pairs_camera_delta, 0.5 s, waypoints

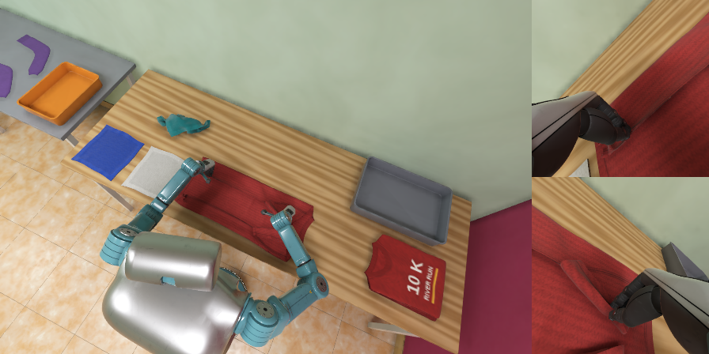R 90 205 1316, -15 50 85, 66 -60 46, 0, tips 15 37 125, 21 49 125, 4 48 125. L -295 -14 1395, -12 52 85, -42 74 -52, 0, tips 15 -44 124, 21 -49 125, 6 -46 125. Base. Camera 1296, 8 -44 -90

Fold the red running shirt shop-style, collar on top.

R: position x=-5 y=+10 z=-1 rotation rx=+1.0 ry=+1.0 rz=-0.4 grip=+1 thumb thumb_x=+4 thumb_y=+32 thumb_z=-15 index index_x=-3 index_y=-21 index_z=-11 middle middle_x=+1 middle_y=-10 middle_z=-6 | L: position x=-1 y=+2 z=+2 rotation rx=+1.5 ry=+0.6 rz=-0.1 thumb thumb_x=+3 thumb_y=-29 thumb_z=-14 index index_x=-2 index_y=+20 index_z=-10 middle middle_x=-1 middle_y=+9 middle_z=-5 | base forward=+0 left=+0 turn_left=+0.0
